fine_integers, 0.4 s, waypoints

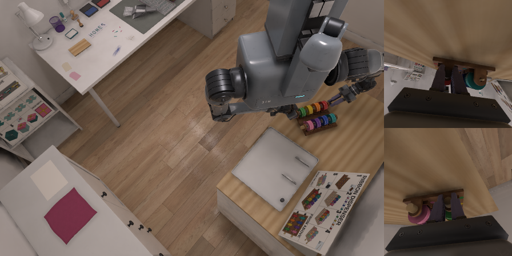R -81 223 45, -9 51 -86, -99 -16 0, 18. L -121 462 43, 13 -78 -62, 99 16 0, 19. Base. Camera 600 -352 1472, -44 -2 -90, 13 99 -9
-8129,22305,4453,-20836,17743,5801,1830,-12055,46169,4298,15224,17902,-7391,1866,0,0,0

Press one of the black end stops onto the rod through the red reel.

-8080,22207,4456,-20900,17555,5845,29,-12090,46417,4282,15172,17870,-7406,2,-18,-36,1
